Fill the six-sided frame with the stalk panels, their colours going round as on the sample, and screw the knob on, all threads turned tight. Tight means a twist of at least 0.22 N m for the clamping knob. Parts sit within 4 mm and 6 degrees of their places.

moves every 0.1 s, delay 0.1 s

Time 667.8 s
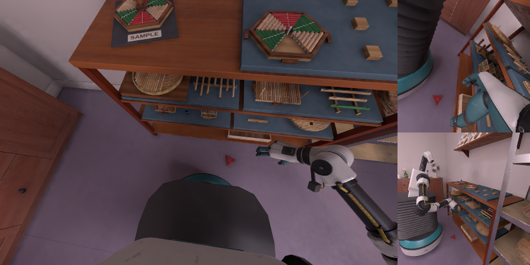C570 R569656275500600499410501544086t515497624i524597625m506597626r490540566l478539560e607587191

R499509500501500500500e524478518
R499505500e515483514
Re506492506
hold
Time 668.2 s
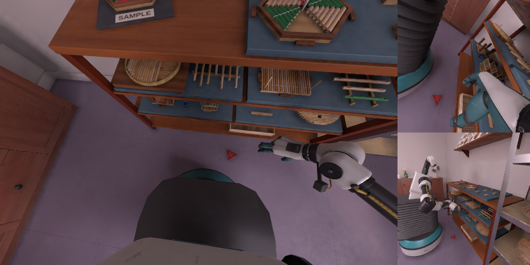C573 R569650271500600500410500544086t515497624i524597625m506597626r490540566l478539560e616570193

R500499499
hold
hold
hold
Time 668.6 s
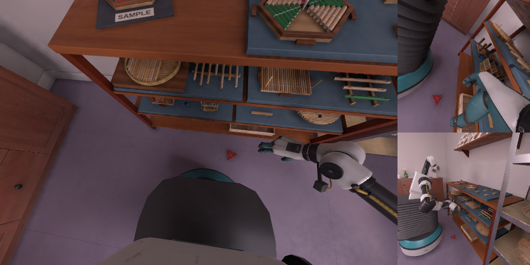C573 R569650271500600500410500544086t515497624i524597625m506597626r490540566l478539560e617569194

R499502498e502499503
R500511497e508492513
R500521496499500500500e516480531
R499531495497500500500e511500525
